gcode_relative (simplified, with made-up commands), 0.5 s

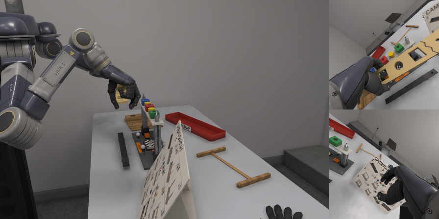R 417 -310 1113, -1 0 -100, 100 1 -1, 31, tips 15 24 124, 24 70 125, 6 69 125, -10 40 66, -21 39 60. L 406 90 1065, 0 0 -100, -100 0 0, 33, tips 16 -23 124, 23 -74 125, 6 -69 125, -10 -43 56, -22 -41 51. Base. Camera 415 -1140 1340, 16 94 -29, 99 -17 -2

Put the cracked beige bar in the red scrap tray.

T1 G91 G1 X0.2 Y2.9 Z0.4 A0.3 B0.0 C0.0 S31.5
T2 G91 G1 X0.9 Y2.9 Z-0.6 A0.0 B0.0 C0.0 S18.3
M100 (base) 53.4 91.5 -13.9
